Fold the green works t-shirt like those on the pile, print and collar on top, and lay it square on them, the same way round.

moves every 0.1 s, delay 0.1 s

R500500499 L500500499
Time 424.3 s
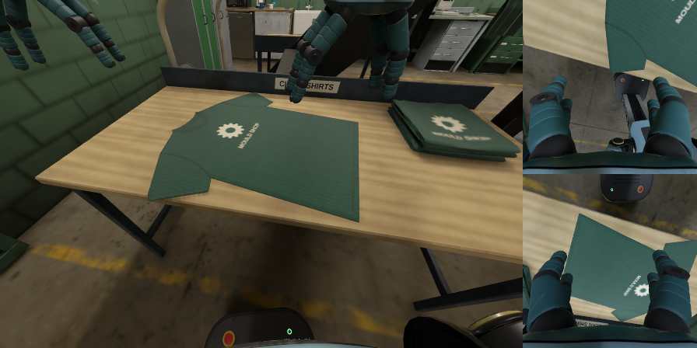C547 R527525316500600500400500493112t519434631i519566631m481566631r481434631e581496268 L420520337500600500600500507112t519566631i519434631m481434631r481566631e416502269 E495547

E490497
E465490
E431480
L501499498 E401471
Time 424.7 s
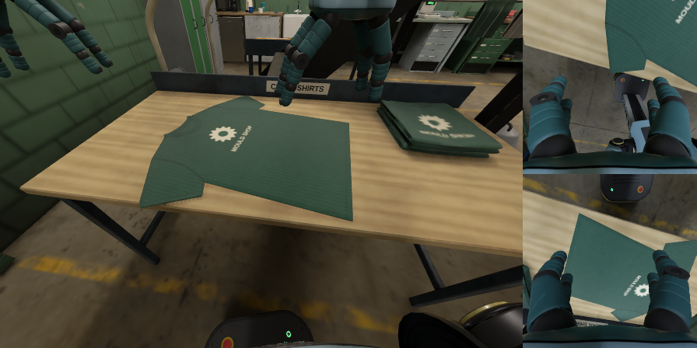C546 R521525318500600500401500485112t519434631i519566631m481566631r481434631e578496274 L412521330500600500599500515112t519566631i519434631m481434631r481566631e414502263 E491546

E386466
R501499499 E390467
E414474
E448484
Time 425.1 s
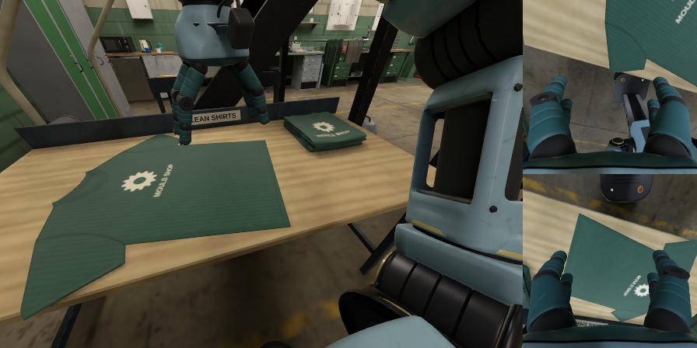C539 R484528318500600500415500447112t519434631i519566631m481566631r481434631e554499300 L379523287500600500585500553112t519566631i519434631m481434631r481566631e408505226 E467539

hold
hold
hold
hold
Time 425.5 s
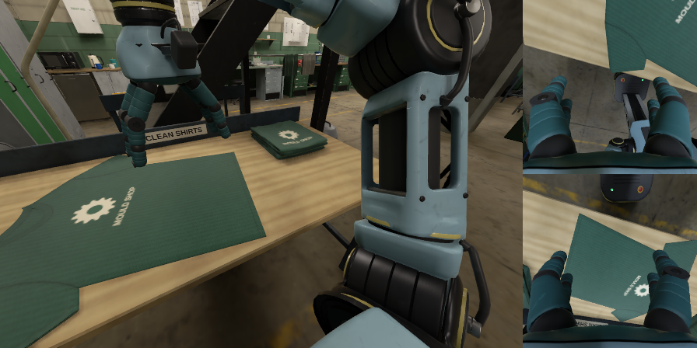C536 R469529314500600500426500433112t519434631i519566631m481566631r481434631e540500309 L371524264500600500574500567112t519566631i519434631m481434631r481566631e409506209 E457535

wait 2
R501499499 L501499499
R501496499e499496500 L501496499e500497502
R501490499e499491500 L501490499e500491502
R501483499e499483501 L501483499e499484501
R501477499e499477501 L501476499e499478502
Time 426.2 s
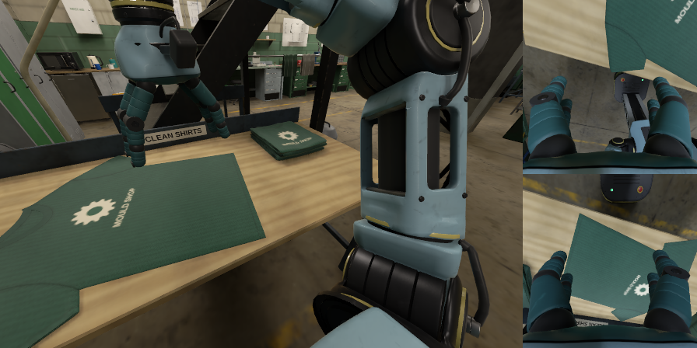C536 R468528314500600500426500433112t519434631i519566631m481566631r481434631e540501309 L371524264500600500574500567112t519566631i519434631m481434631r481566631e410506209 E457535

R501471499e498473500 L501470499e500475504
R501467499e497472499 L501467499e503472508
R501468500e497472499 L501468500e503472507
R501468500e498472500 L501469500e504472506
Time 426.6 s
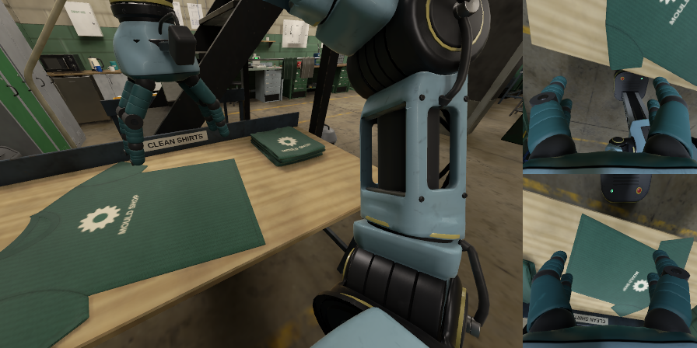C536 R468527314500600500426500433112t519434631i519566631m481566631r481434631e540501309 L371523264500600500574500567112t519566631i519434631m481434631r481566631e410507210 E457535

R501470500e498472500 L501470500e502472504
R501471499e499472500 L501471499e501472502
R501472499e499472500 L501471499e500472502
R501472499e499472501 L501472499e500473501
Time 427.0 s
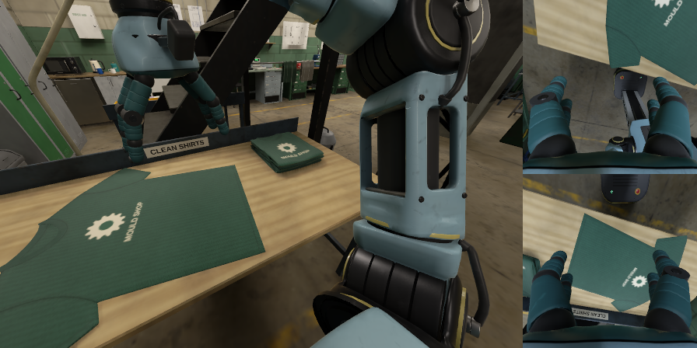C536 R468527314500600500426500433112t519434631i519566631m481566631r481434631e540501308 L371522264500600500574500567112t519566631i519434631m481434631r481566631e411507211 E457535

R501472499e499473501 L501472499e499473501
R501472499e499473501 L502472499e499473501
R501473499e499473501 L502473499e499474500
R501474499e499473500 L502473499e498475500
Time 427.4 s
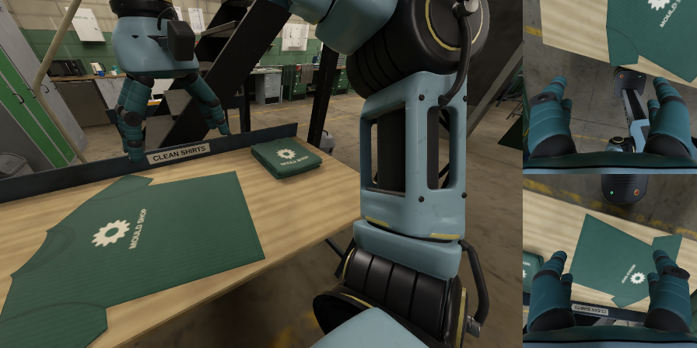C536 R468527314500600500426500433112t519434631i519566631m481566631r481434631e540501308 L371522264500600500574500567112t519566631i519434631m481434631r481566631e411507211 E457535

R501472499e499473500 L501472499e500474502
R501472499e499473500 L501472499e500474503
R501472499e499473500 L501472499e500474502
R501474499e500473501 L501474499e497475499
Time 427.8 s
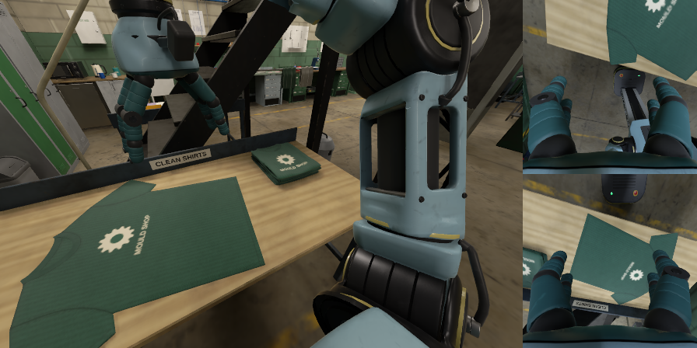C536 R468527314500600500426500433112t519434631i519566631m481566631r481434631e540500308 L371522264500600500574500567112t519566631i519434631m481434631r481566631e411506211 E457535

R501478499e501473502 L501478499e495475495
R501484499e501479502 L501484499e495480495
R501491500
hold
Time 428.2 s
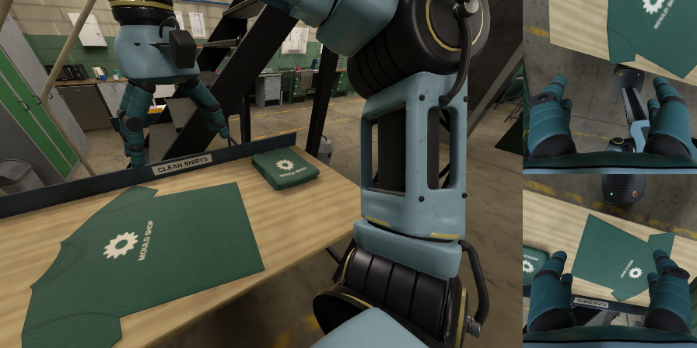C536 R468529314500600500426500433112t519434631i519566631m481566631r481434631e540501309 L371524264500600500574500567112t519566631i519434631m481434631r481566631e410507209 E457535

hold
hold
hold
hold
B501503497
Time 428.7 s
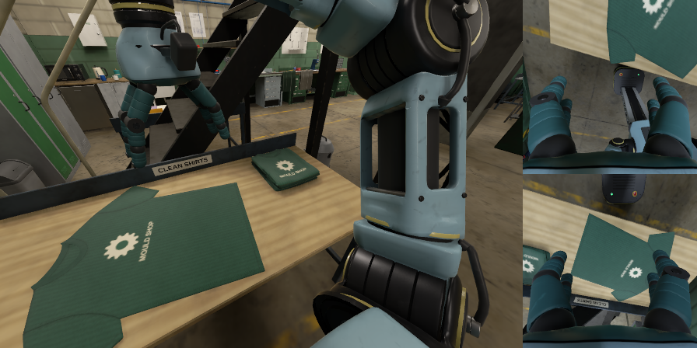C536 R468529314500600500426500433112t519434631i519566631m481566631r481434631e540500309 L371524264500600500574500567112t519566631i519434631m481434631r481566631e409506209 E457535

B502512486
B505524472
B508536458
B511545447
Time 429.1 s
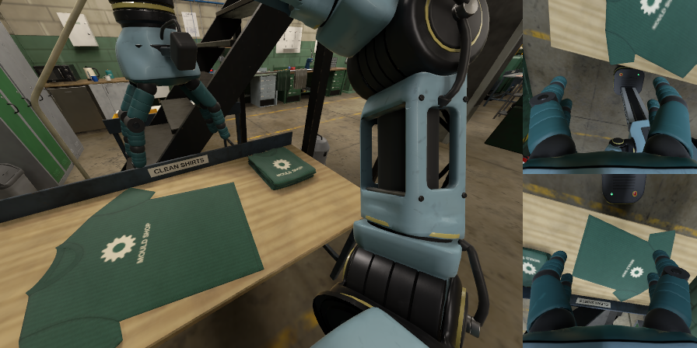C536 R468529314500600500426499433112t519434631i519566631m481566631r481434631e539500308 L371524264500600500574500567112t519566631i519434631m481434631r481566631e408506208 E457535

B514552438
B515557433
B515558431
B515556434
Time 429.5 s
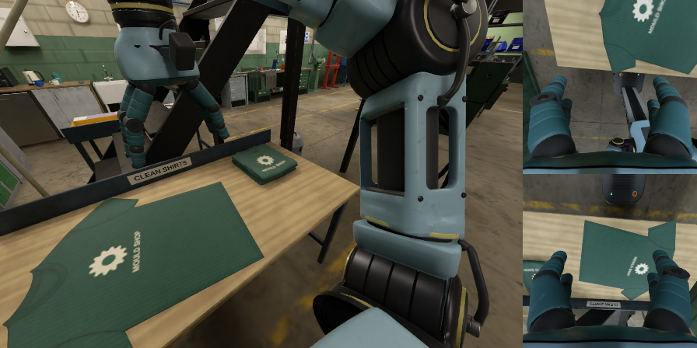C536 R468529314500600500426500433112t519434631i519566631m481566631r481434631e540500309 L371524264500600500574500567112t519566631i519434631m481434631r481566631e409506210 E457535

B513551440
B511543448
B508533460
B505522474
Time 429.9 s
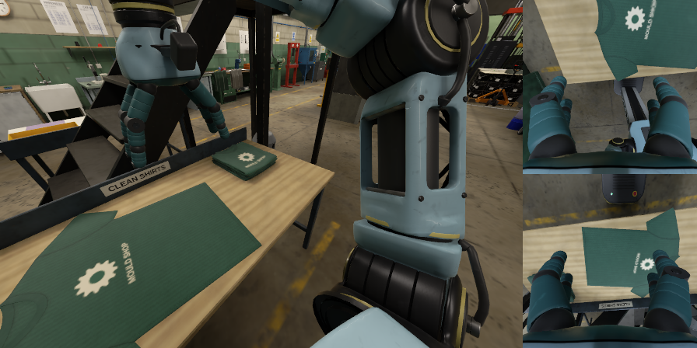C536 R469529314500600500426500433112t519434631i519566631m481566631r481434631e541500310 L371525264501600500574500567112t519566631i519434631m481434631r481566631e410506210 E457535

B502510488
R505499500
hold
hold
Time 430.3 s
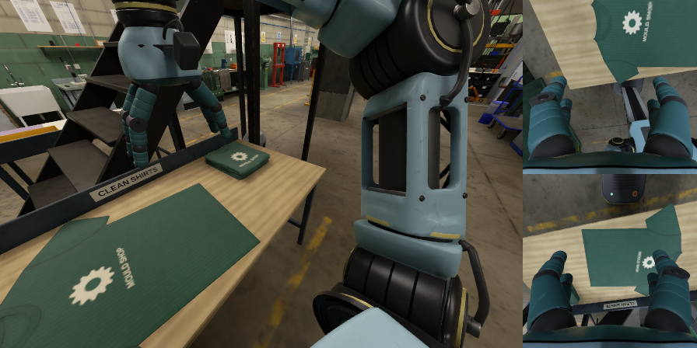C536 R469529314500600500426500433112t519434631i519566631m481566631r481434631e542500309 L371524264500600500574500567112t519566631i519434631m481434631r481566631e410506209 E457535

hold
hold
E507503
E529513
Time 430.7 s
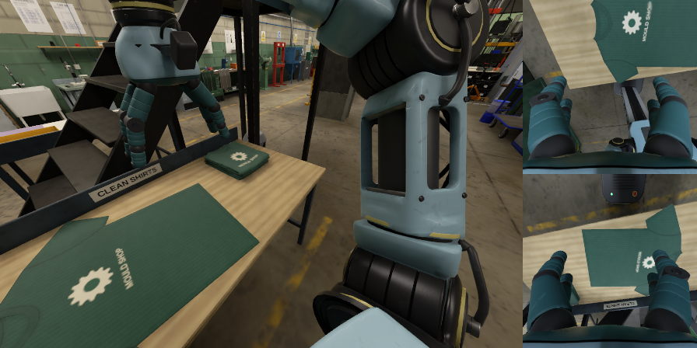C536 R469529314500600500426500433112t519434631i519566631m481566631r481434631e540500309 L371524264500600500574500567112t519566631i519434631m481434631r481566631e409506209 E457535

E561527
E594542
E616551
E622554
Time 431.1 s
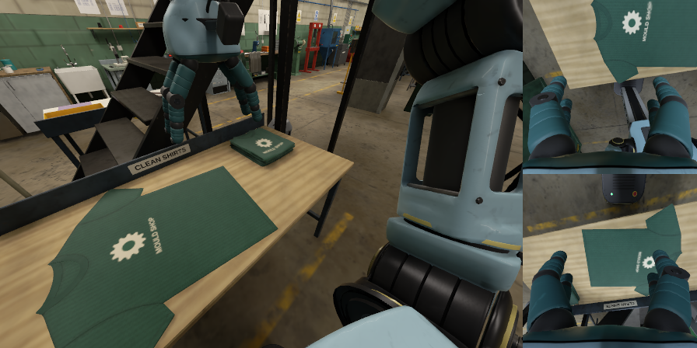C540 R482527318500600500417500445112t519434631i519566631m481566631r481434631e552499302 L377523283500600500583500555112t519566631i519434631m481434631r481566631e407505223 E466539

E609548
E580535
hold
hold
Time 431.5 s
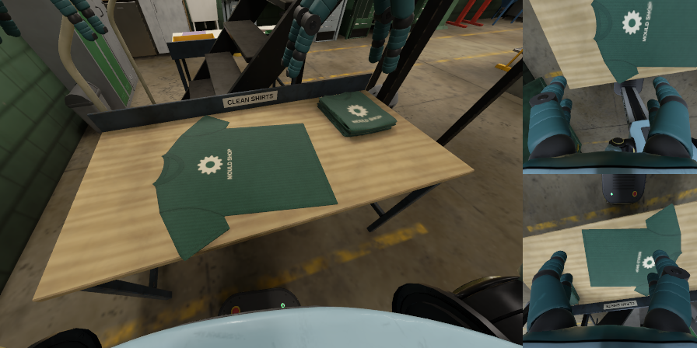C553 R529523317500600500400500494112t519434631i519566631m481566631r481434631e582494268 L421518339500600500600500506112t519566631i519434631m481434631r481566631e417500272 E496553

hold
hold
hold
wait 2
R503507501500497500500t500511500i500490500m500490500r500510500e506506506 L500507498500497500500t500489500i500511500m500511500r500489500
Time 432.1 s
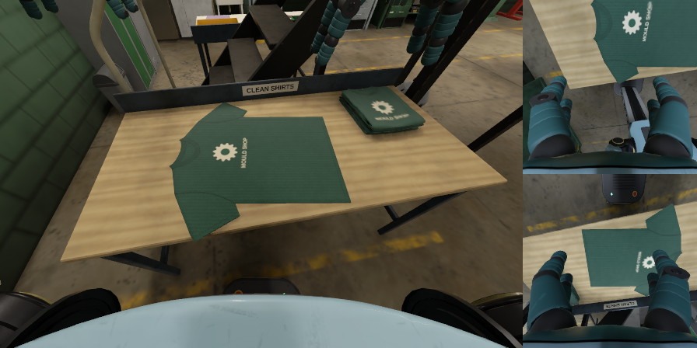C555 R535522315500600500400500501112t519434631i519566631m481566631r481434631e584493262 L429517345500600500600500499112t519566631i519434631m481434631r481566631e420499278 E500554

R505515503500493500500t500512500i500488500m500488500r500512500e511511511 L500515498500493500500t500488500i500512500m500512500r500488500e485504497
R508522506500490500500t500511500i500489500m500489500r500511500e515514512 L499523499500490500500t500489500i500511500m500511500r500489500e478507497
R509526507500488500500t500510499i500490499m500490499r500510499 L499528500500488500500t500489499i500511499m500511499r500489499e476510497
R510529508500487500500t500511500i500489500m500489500r500511500 L499531499500487500500t500489500i500511500m500511500r500489500e477510496
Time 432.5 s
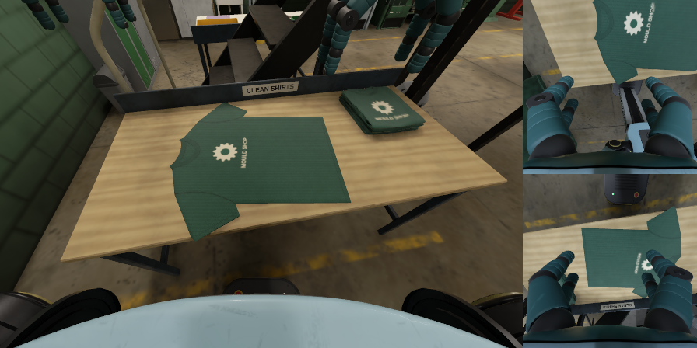C555 R536526316500600500400500495094t519446631i519555632m481555632r481445632e587496265 L429521345500600500600500505094t519555631i519445631m481445631r481555631e416500277 E500554

R511532509500486500500t500511500i500489500m500489500r500511500 L499533498500486500500t500489500i500511500m500511500r500489500
R512534509500485500500t500511500i500489500m500489500r500511500 L499535498501485500500t500489500i500512500m500512500r500488500
R513537510500483500500t500505500i500490500m500490500r500510500 L498537499501483500500t500496500i500505500m500505500r500495500e479513498
R514539511501482500500t500505500i500496500m500496500r500504500 L498540500500482500500t500487499i500520498m500520498r500480498e480514499
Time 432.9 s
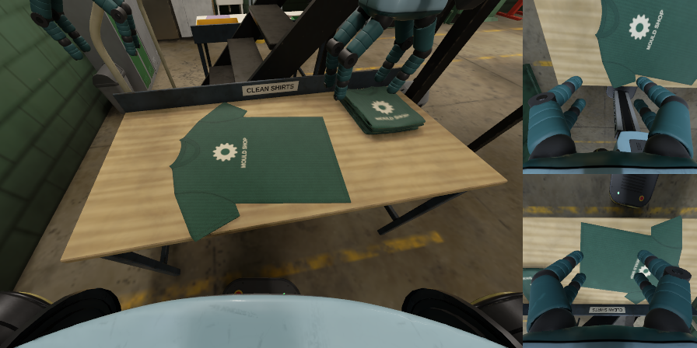C555 R539535319500600500402500482072t519457631i519545631m481545631r481455631e592501267 L429531345500600499598500518072t519543631i519455631m481455631r481545631e409503275 E500554

R514541512501482500500t500501500i500500499m500500499r500500499 L498543500500482499500t500498500i500503500m500503500r500497500e479517501
R514542512501481500500t500507499i500491499m500491499r500509499 L498544500500481499500t500486498i500519497m500519497r500481497e480519502
R515543512500481500500t500501500i500499500m500499500r500501500 L498546499500481500500t500503500i500495500m500495500r500505500e480522503
R515544512500480500500t500508499i500488499m500488499r500512499 L498546499500480500500e481523504
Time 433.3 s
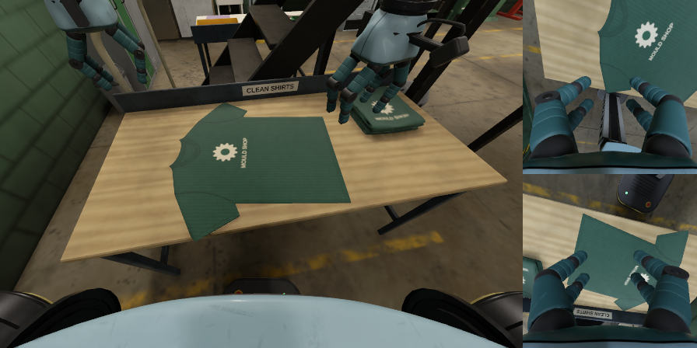C555 R543548323500600500407500462061t519462631i519539631m481539631r481461631e598507270 L428545345500600500593500538051t519534631i519467631m481467631r481533631e401508275 E500554

R516546513500479500500t500498500i500502500m500502500r500498500 L498547499500480500500i500491501m500491501r500509501e482524504
R516547513500479500500i500502500m500502500r500498500 L498548499500479500500e484524504
R516547514501479500500 L498549499501479500500e486523504
R516547514501479500500 L498549499501479500500e487524505
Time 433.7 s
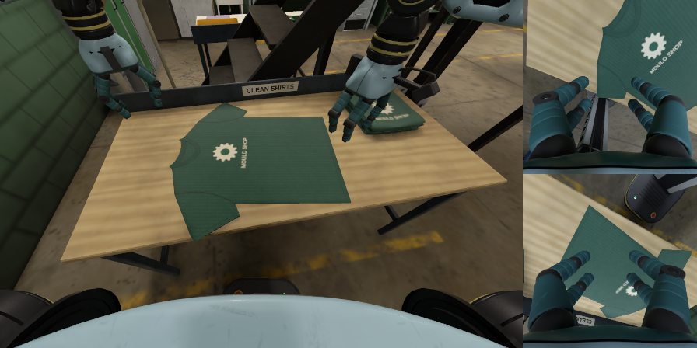C555 R549563327500600499419500442051t519466631i519533631m481533631r481467631e602514272 L427560345500600499581500558056t519536631i519464631m481464631r481536631e395516276 E500554

R516547514501479500500 L498549499500479500500e489523504
R516547513501479500500 L498549499500479500500e491523505
R516547513501479500500 L498549499500479500500e492524506
R516546513500480500500 L498548500500479500500
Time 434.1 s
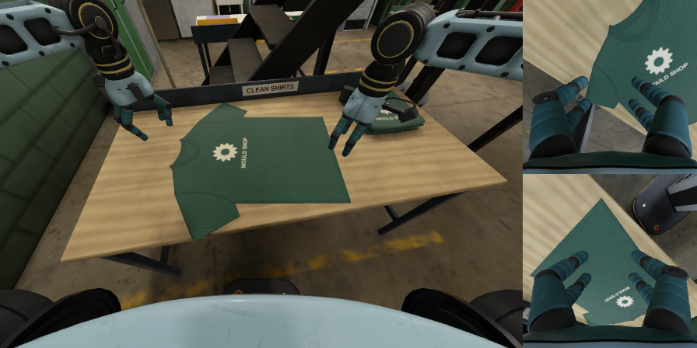C555 R554581333500600500438500422057t519463631i519536631m481536631r481464631e605521275 L426579346500600500562500578057t519537631i519463631m481463631r481537631e391523277 E500554

R516545513500480500500e504525510 L498547500501480500500
R515544513501480500500e504527510 L498545500501480500500
R515542512501481500500e502524509 L498544499501481500500e498518506
R514540511501482500500e500519509 L498542499500482500500e498520506
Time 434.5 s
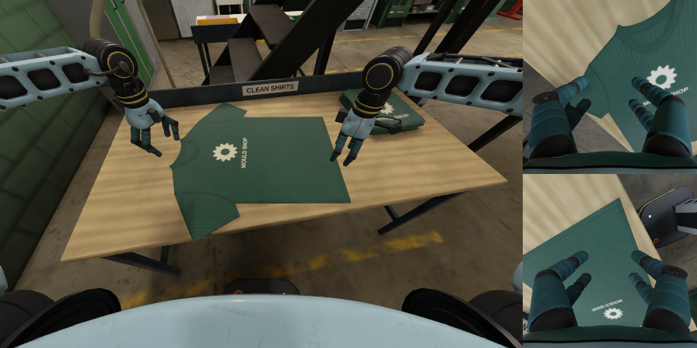C555 R560596338500600499458499409057t519463631i519537631m481537631r481463631e606528278 L425595346500600500542500591057t519537631i519463631m481463631r481537631e389530279 E500554

R514539511501482500500 L498541499500482500500
R512537511501483500500 L498539499500483500500
R512535510501484500500 L498537499501484500500
R511532509501486500500 L498534499501485500500
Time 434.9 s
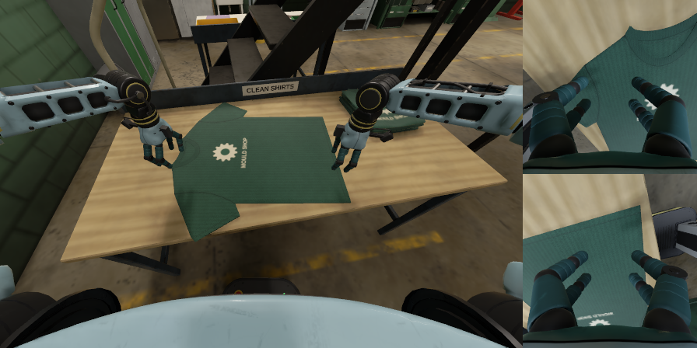C555 R564610342500600499478499403057t519463631i519537631m481537631r481463631e606535281 L425609346500600499522501597057t519537631i519463631m481463631r481537631e389536281 E500554

R511530508501487500500 L499531499501487500500
R509527507501488500500 L499527499500488500500
R508523506501489500500e497516506 L499524499500490500500e501516505
R506515504e498514505 L499516499500493500500
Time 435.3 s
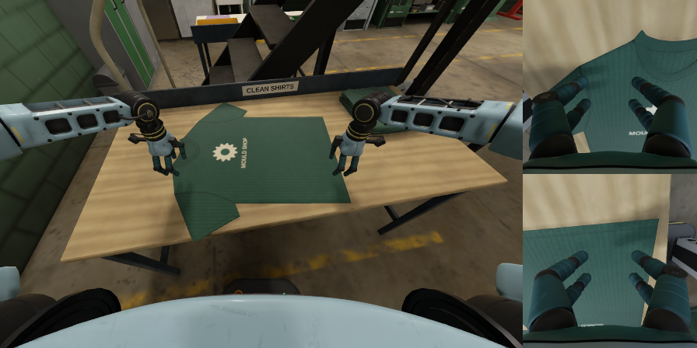C555 R568620345499600500493500400057t519463631i519537631m481537631r481463631e606540283 L424620346500600500506500600057t519537631i519463631m481463631r481537631e389540283 E500554

hold
R501502500
hold
hold
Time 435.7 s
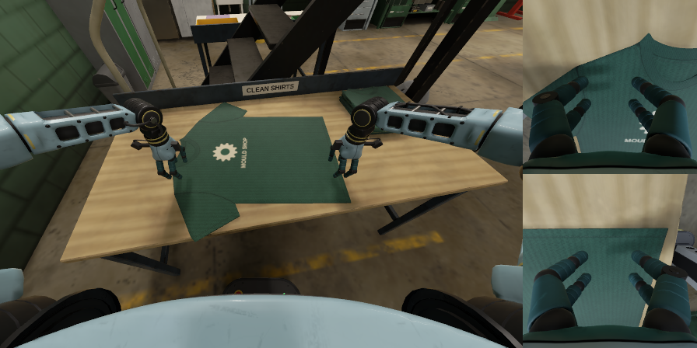C555 R569624346500600500500500400057t519463631i519537631m481537631r481463631e606543283 L424624346500600500500500600057t519537631i519463631m481463631r481537631e389543283 E500554

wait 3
R500499498
L501499498
hold
hold
L500499499
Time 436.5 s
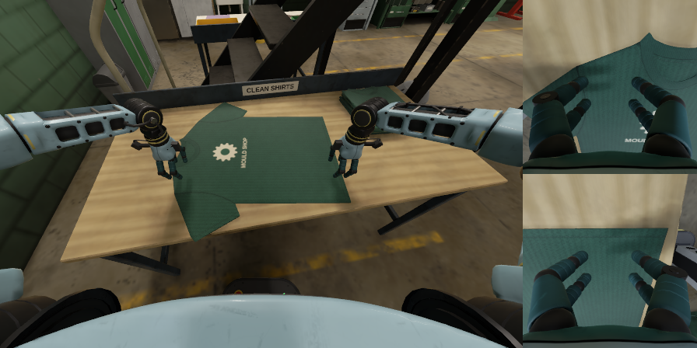C555 R569624346500600500499500400057t519463631i519537631m481537631r481463631e606543283 L424624346500600500500500600057t519537631i519463631m481463631r481537631e389543283 E500554

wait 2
R501503498 L499503499
R501507498 L499507499
R501511498 L499511499
R501514499500499499500 L499514499
R502516499 L499516499
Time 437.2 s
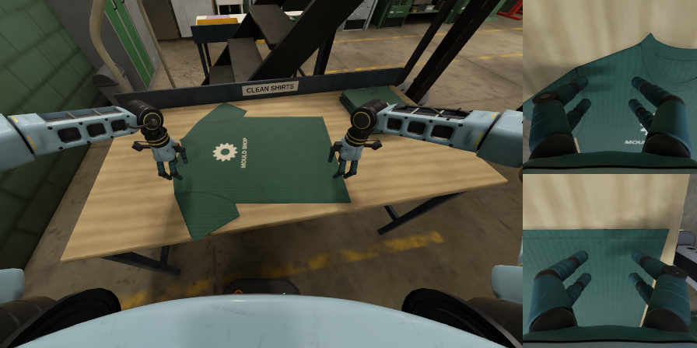C555 R569626346500600500499500400057t519463631i519537631m481537631r481463631e606544284 L424626346500600500500500600057t519537631i519463631m481463631r481537631e389544283 E500554

R502517499 L499517499
R502517499 L499516500501500499500
R502516499 L499516499
R501514499 L499514499
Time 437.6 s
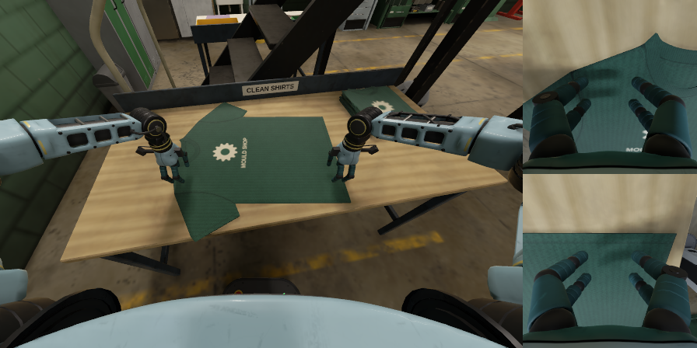C555 R570632346500600500500500400057t519463631i519537631m481537631r481463631e605546285 L424632346500600500500500600057t519537631i519463631m481463631r481537631e390546284 E500554

R501512499 L499512499
L499508499
hold
hold
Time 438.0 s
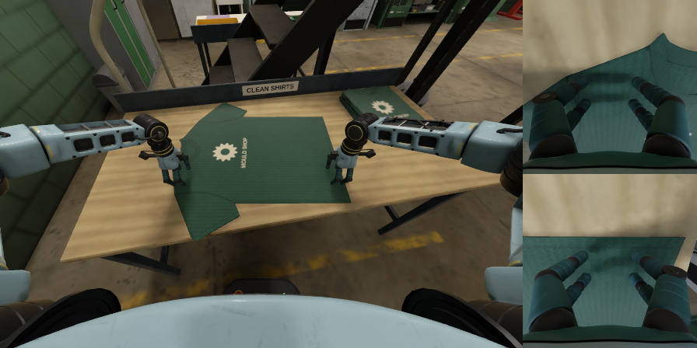C555 R570636346500600500500500400057t519463631i519537631m481537631r481463631e604548285 L423636346500600500500500600057t519537631i519463631m481463631r481537631e390548285 E500554

hold
R500500499
R500501499 L500500499
R500502499 L500502499
R500502499 L500503499
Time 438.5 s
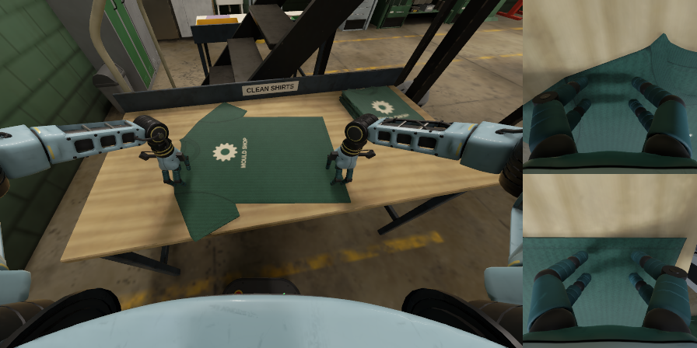C555 R570637346500600500500500400057t519463631i519537631m481537631r481463631e604548285 L423637346500600500500500600057t519537631i519463631m481463631r481537631e390548285 E500554

R500503499 L500503499
R500503499 L500503499
R500503499 L500503499
R500503499 L500503499
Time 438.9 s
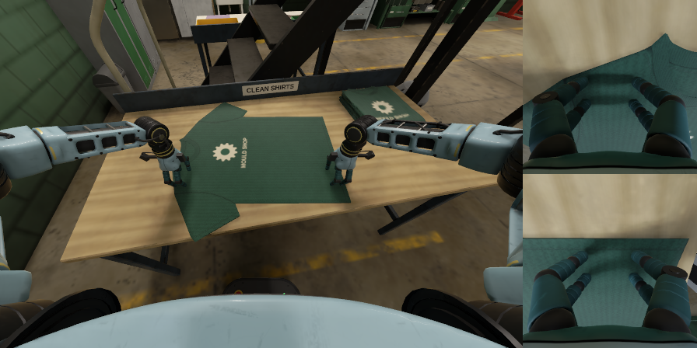C555 R570638346500600500500500400057t519463631i519537631m481537631r481463631e604549286 L423638346500600500500500600057t519537631i519463631m481463631r481537631e391548285 E500554

R500503499 L500503499
R500503499 L501503499
R500503499 L501503499
hold
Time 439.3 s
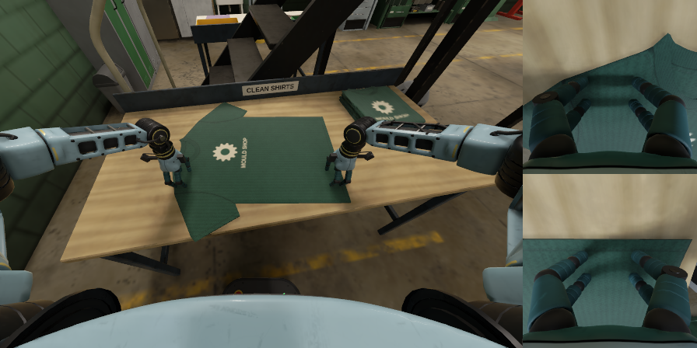C555 R570639346500600500500500400057t519463631i519537631m481537631r481463631e604549286 L423639346500600500500500600057t519537631i519463631m481463631r481537631e391549285 E500554

L500501499
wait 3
R500501499 L500502499
R500502499 Lt500501501
hold
Ri500501500 Lm500499500
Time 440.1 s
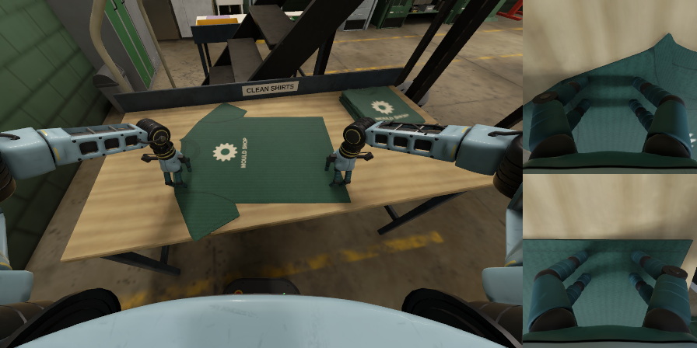C555 R570639346500600500500500400057t519463631i519537631m481537631r481463631e604550286 L423639347501600500500500600057t519537631i519463631m481463631r481537631e391549286 E500554

Rt500499501m500501501 L500503499
R500502499 Lt500501500i500499500
hold
R500503499 L500502499
Ri500501501m500502500r500499501
Lr500501500
hold
Ri500502500
Rm500502500
hold
Rt500500499r500499500
Rt500505499i500496500m500496500r500504499 Lt500496500i500505500m500505501r500495500
R501502499i500495500m500495500r500505500 L500503499t500495500m500505500
Rt500505500r500505500
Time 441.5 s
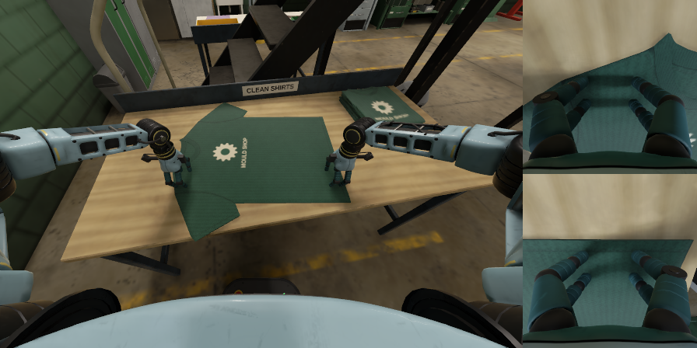C555 R570639346500600500500500400055t519465631i519536631m481536631r481464631e604550287 L423639347500600501500499600055t519536631i519465631m481464631r481536631e391549286 E500554

Rt500505500i500495500m500495500r500505500 Lt500495500i500505500m500505500r500495500
R500503499t500505500i500495500m500495500r500505500 L500502499t500495500i500505500m500505500r500495500
Rt500505500i500495500m500495500r500505500 Lt500495500i500505500m500505500r500495500
R500502499t500505500i500495500m500495500r500505500 L500503499t500495500i500505500m500505500r500495500
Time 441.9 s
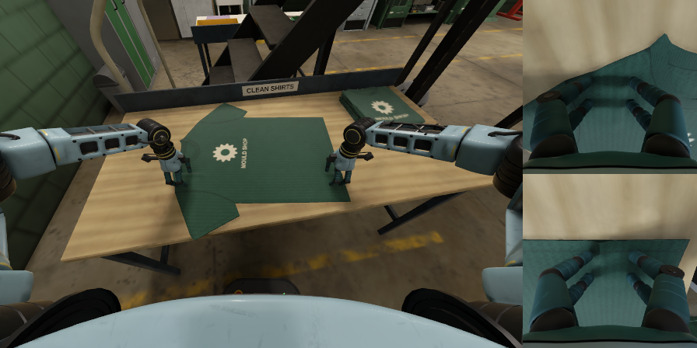C555 R570639346500600500500500400046t519470631i519532631m481532631r481468631e604550287 L423639347500600501500499600046t519531631i519469631m481468631r481532631e391549286 E500554

Rt500505500i500495500m500495500r500505500 Lt500495500i500505500m500505500r500495500
Rt500505500i500495500m500495500r500505500 Lt500495500i500505500m500505500r500495500
Rt500505500i500495500m500495500r500505500 Lt500494500i500505500m500499500r500495500
Rt500505500i500495500m500501500r500505500 L499503499t500494500i500505500r500495500
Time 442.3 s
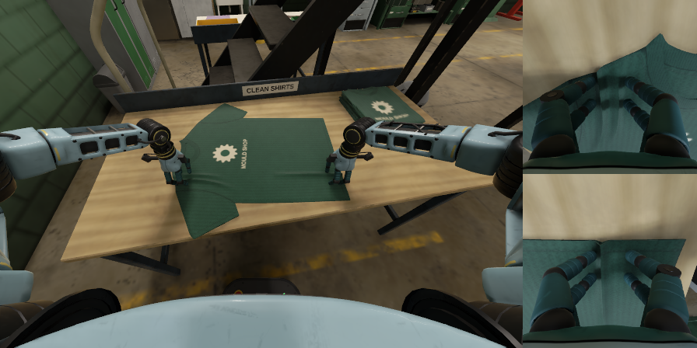C555 R570639346500600500500500400037t519475631i519528631m481528631r481472631e604550287 L423639347500600501500499600037t519527631i519474631m481472631r481528631e391549286 E500554

Rt500505500i500495500m500501500r500505500 Lt500494500i500505500m500498500r500495500
Rt500505500i500495500r500505500 Lt500494500i500505500r500495500
R501503499t500505500i500495500r500505500 Lt500494500i500505500r500495500
Rt500505500i500495500r500505500 Lt500494500i500506500r500495500
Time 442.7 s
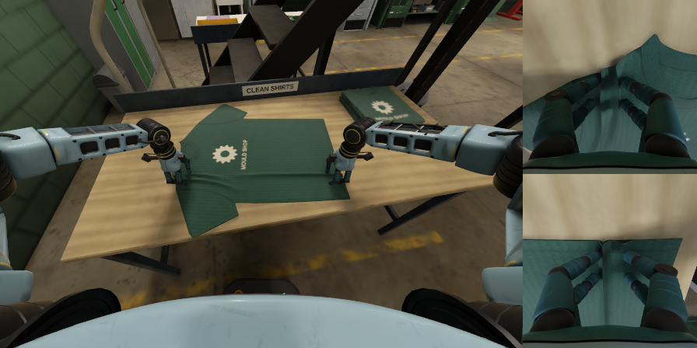C555 R570639346500600500500500400027t519481631i519524631m481528631r481477631e604550286 L423639347500600501500499600027t519521631i519478631m481471631r481523631e391549286 E500554

Rt500505500i500495500r500505500 Lt500494500r500495500
R500502499t500505500i500495500r500505500 Lt500494500i500506500r500495500
Rt500505500i500494500r500505500 Lt500494500i500506500r500495500
R500503499t500505500r500505500 Lt500494500i500506500r500495500
